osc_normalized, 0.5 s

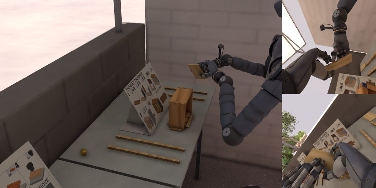R 493 -126 272, 17 98 -11, 97 -19 -17, 37, tips 15 11 115, 15 82 115, 6 44 64, -10 43 57, -21 42 51. L 474 -102 288, 87 -34 -36, 5 78 -62, 30, tips 16 -24 125, 24 -69 126, 6 -69 125, -10 -40 66, -21 -39 59. Base. Camera 204 1506 946, 33 -83 -45, -93 -36 -3

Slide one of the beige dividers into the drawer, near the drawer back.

[0.000, 0.000, 0.000, 0.000, 0.000, 0.000, 0.54, 0.000, 0.000, 0.000, 0.000, 0.000, 0.000, 0.000, 0.000, 0.000, 0.000, 0.000, 0.000, 0.000, 0.000, 0.000, 0.000, -0.003, 0.001, 0.000, 0.000, 0.000, 0.69, -0.004, -0.050, -0.004, 0.000, 0.051, -0.005, -0.001, 0.052, 0.000, 0.000, 0.000, 0.000, 0.000, 0.000, 0.000, 0.000, 0.000, 0.000]
